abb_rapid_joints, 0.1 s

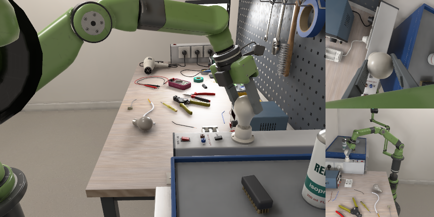R joints 23 53 48 -34 70 156, 561 -290 1021, 23 -34 -91, -25 -93 28, 55. Camera 18 -557 1305, 61 67 -43, 72 -69 -4
MoveAbsJ [22.5,52.6,48.0,-34.5,70.3,156.2], vmax, fine, tool0;
g_MoveTo 55.0;

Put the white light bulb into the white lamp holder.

MoveAbsJ [21.4,54.0,45.9,-39.0,73.8,164.8], vmax, fine, tool0;
g_MoveTo 51.4;
